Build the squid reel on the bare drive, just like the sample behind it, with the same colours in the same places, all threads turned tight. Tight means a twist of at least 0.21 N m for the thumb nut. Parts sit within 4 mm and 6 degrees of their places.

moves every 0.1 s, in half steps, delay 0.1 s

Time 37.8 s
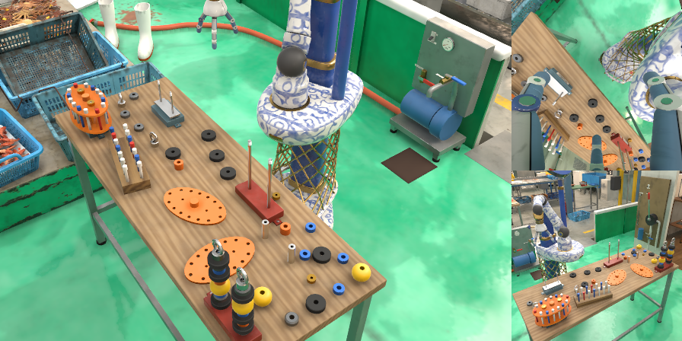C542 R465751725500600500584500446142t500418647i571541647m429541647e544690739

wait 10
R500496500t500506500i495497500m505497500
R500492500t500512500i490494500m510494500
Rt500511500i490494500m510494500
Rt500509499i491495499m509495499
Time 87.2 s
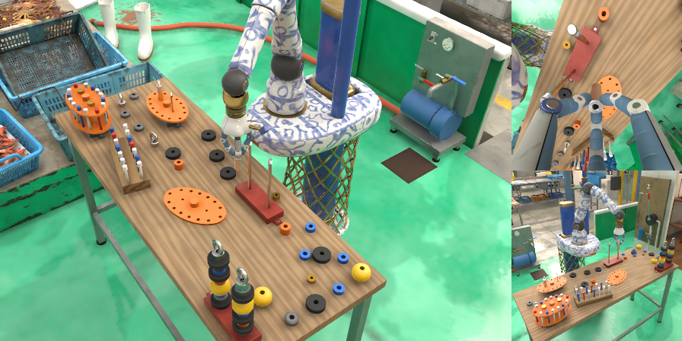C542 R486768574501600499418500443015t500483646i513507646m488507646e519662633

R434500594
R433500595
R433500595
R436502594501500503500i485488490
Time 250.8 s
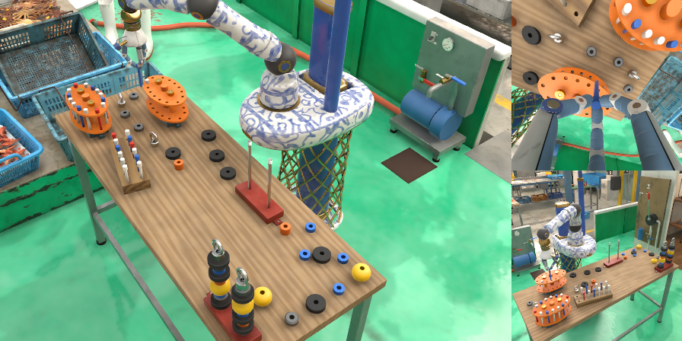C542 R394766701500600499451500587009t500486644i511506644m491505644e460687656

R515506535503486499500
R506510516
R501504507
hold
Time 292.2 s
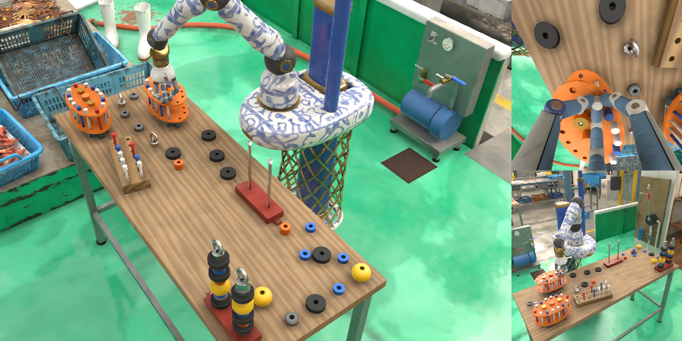C542 R418794682503600500401502515009t500488645i512507646m490506646e470678652

Rt500499500i501500500m499500500
R500502500t500499500i501501500m499501500
Rt500499500i501501500m499501500
Rt500498499i502501500m498501500
Rt500495499i505503500m494504500
R500502500t500493500i506504500m492505500
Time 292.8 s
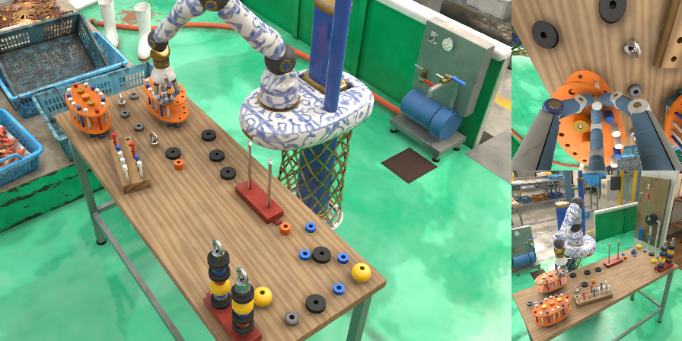C542 R418795682502600500401502515013t500485646i514507646m488506646e469678652

Rt500495501i507505501m491506501
Ri506504502m492505501
Ri503502502m496503502
Rt500501500i496498499m503498500
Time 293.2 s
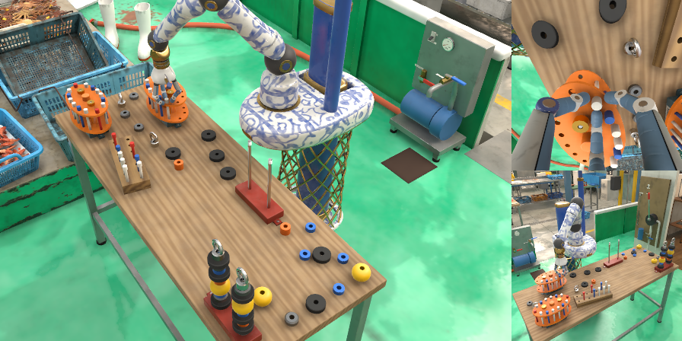C542 R418795683502600500401502515027t500480645i520511646m481511645e469679652

Rt500506498i488493495m511494496
Rt500512495i482490491m517490492
Rt500509496i487492493m513492494
Rt500501500i494496497m502499500
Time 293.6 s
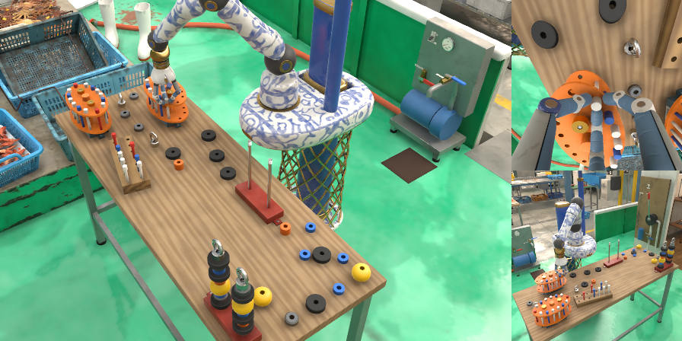C542 R418795682502600500401502515014t500485644i516509645m489506643e469679652

Rt500493503i503502501m493504504
Rm492505503
hold
R500500500t500497501i501500501m497502501
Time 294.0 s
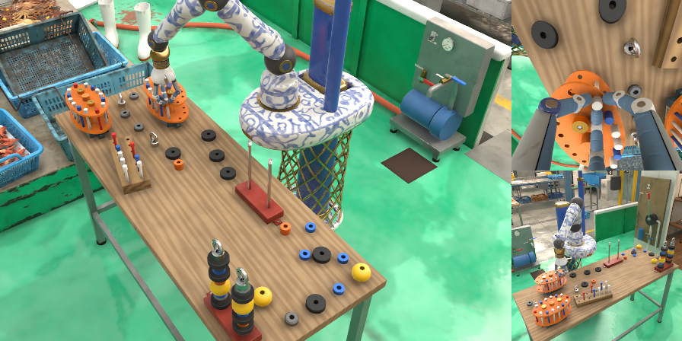C542 R418795682502600500401502515020t500482645i517510645m486508645e469679652

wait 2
Rt500498501i501500500m498501501
Rt500496501i502502500m496502501
Rt500495501i503502500m495503501
Rt500494501i503502500
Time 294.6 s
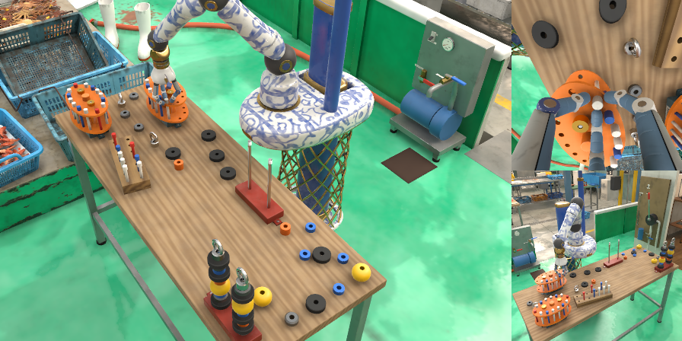C542 R418795682502600501401502515026t500480646i519511646m483510646e469679652

Rt500495501m495503501
Rt500495501
Rm496502501
hold
Rt500497501m496502502
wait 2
R500484500
